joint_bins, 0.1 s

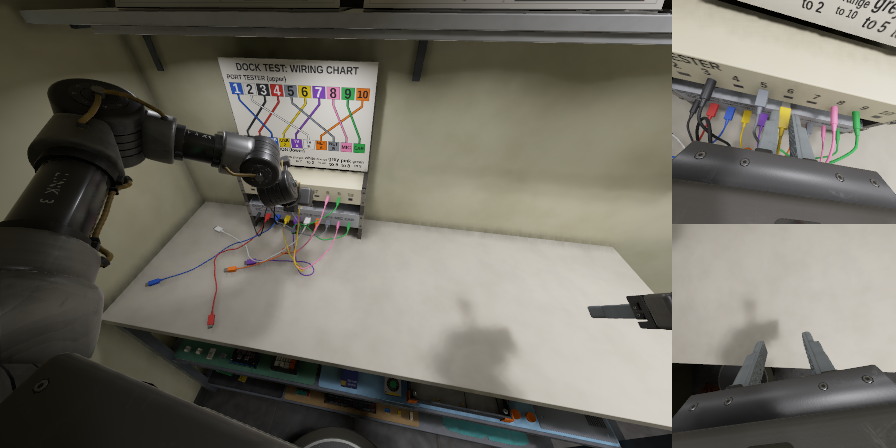R joints 128 71 -124 128 -64 -4 -55, 473 -400 244, 41 14 -90, 34 -94 1, 50. L joints 107 37 -124 105 -48 -37 -21, 670 299 197, 71 9 -70, 12 -99 0, 15. Torso joints 815. Base. Camera 129 24 656, 70 21 -69, 29 -96 0

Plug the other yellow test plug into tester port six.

128 128 128 128 128 128 128 116 127 127 128 124 130 130 125 1 128 128 128 128
